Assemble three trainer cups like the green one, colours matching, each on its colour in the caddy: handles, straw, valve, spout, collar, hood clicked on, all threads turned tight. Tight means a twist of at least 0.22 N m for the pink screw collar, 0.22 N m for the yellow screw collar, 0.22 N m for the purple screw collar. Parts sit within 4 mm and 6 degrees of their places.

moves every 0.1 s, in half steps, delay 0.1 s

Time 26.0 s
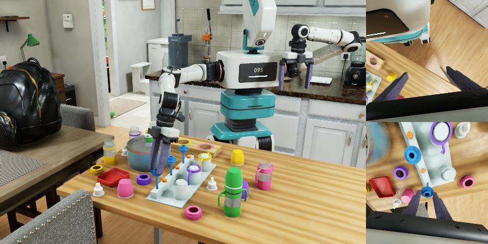C519 R473656541480597483563499422039e485587627 L632607657500600500597500523128e702554680

hold
hold
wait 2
R500482500
R500462500e505476496
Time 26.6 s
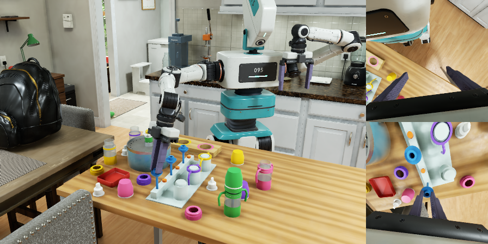C519 R473656541480597484563500422023e485587627 L632607657500600500597500523128e702554680

R503442501
R512428502
R542424507503500501500
R574428511
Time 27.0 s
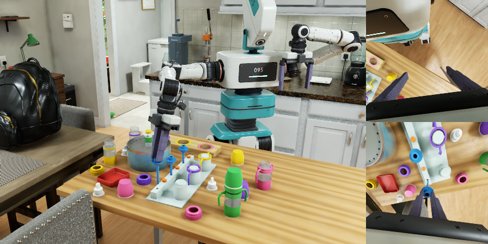C519 R477640542480597484563500422023e486579628 L632607657500600500597500523128e702554680

R598442514
R613456519
R619468521
R620476520
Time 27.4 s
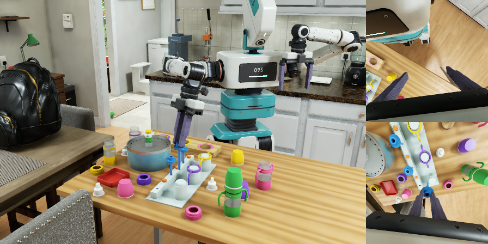C519 R497630545479596484563501422023e489574627 L632607657500600500597500523128e702554680

R622480520
R624484519
R624488519e557480481
R622490520
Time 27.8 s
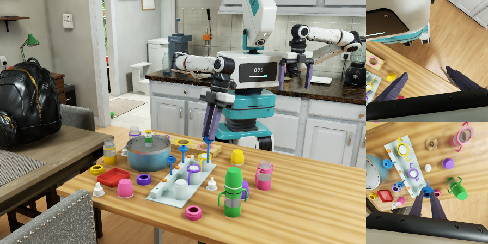C519 R528626550479597484563501422023e501569623 L632607657500600500597500523128e702554680

R622492520
R624496519
R623498517
R622500518
